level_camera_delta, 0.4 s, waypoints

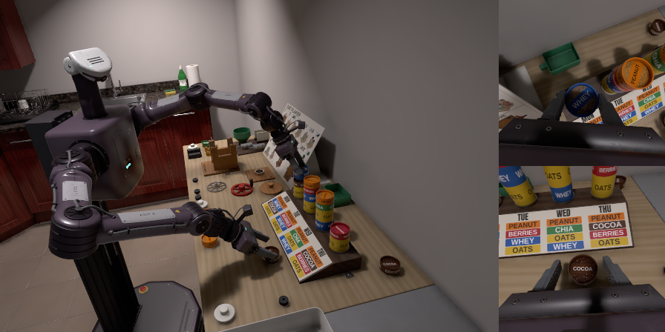R 11 682 776, 75 64 18, 23 0 -97, 71. L 153 560 1064, 48 87 -14, -29 0 -96, 55. Base. Camera 735, -3 45 89, 100 7 0

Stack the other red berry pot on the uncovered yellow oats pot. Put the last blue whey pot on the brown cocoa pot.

R500524500500500500500 L500514500501500499495 B500500500
